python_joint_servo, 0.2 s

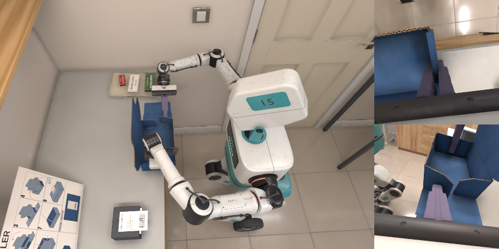R joints 73 77 -72 94 -32 76 -87, 432 -246 880, 1 89 -45, 100 3 8, 0. L joints 114 12 -102 80 -66 88 -116, 478 23 870, 0 0 -100, 1 100 0, 9. Torso joints 188. Base. Camera 395 484 2005, -5 -51 -86, -100 9 1
right.servo_j([1.271, 1.346, -1.262, 1.633, -0.554, 1.324, -1.513])
right.gripper.move(0.000)
left.servo_j([1.982, 0.212, -1.779, 1.389, -1.151, 1.535, -2.025])
left.gripper.move(0.009)
torso.move(0.188)
base.move(0.000, 0.000, 0.000)

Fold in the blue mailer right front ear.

right.servo_j([1.263, 1.293, -1.242, 1.696, -0.601, 1.231, -1.506])
left.servo_j([1.982, 0.212, -1.777, 1.391, -1.152, 1.536, -2.036])
left.gripper.move(0.000)
